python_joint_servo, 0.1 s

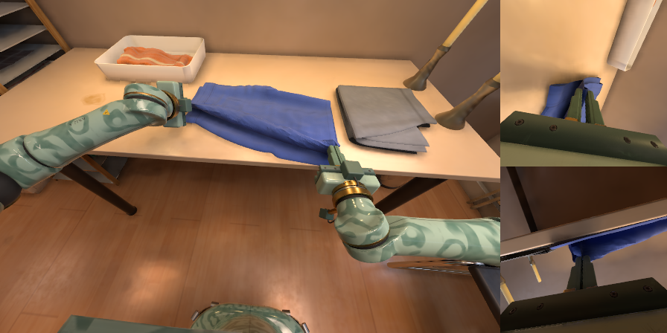R joints 75 51 -95 139 3 -108 129, 555 -178 46, 99 1 -15, -1 100 1, 2. L joints 79 49 -63 109 45 -78 -5, 712 247 47, 83 1 -56, 56 2 83, 9. Torso joints 112. Base. Head 5 55. Camera 253 6 388, 57 5 -82, 9 -100 0
right.servo_j([1.314, 0.890, -1.652, 2.417, 0.048, -1.879, 2.249])
right.gripper.move(0.002)
left.servo_j([1.373, 0.853, -1.101, 1.901, 0.784, -1.359, -0.092])
left.gripper.move(0.009)
torso.move(0.112)
base.move(0.000, 0.000, 0.000)
head.move(0.089, 0.961)

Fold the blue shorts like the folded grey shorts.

right.servo_j([1.272, 0.879, -1.699, 2.368, -0.115, -1.879, 2.299])
right.gripper.move(0.000)
left.servo_j([1.336, 0.869, -1.098, 1.928, 0.690, -1.322, -0.060])
left.gripper.move(0.006)
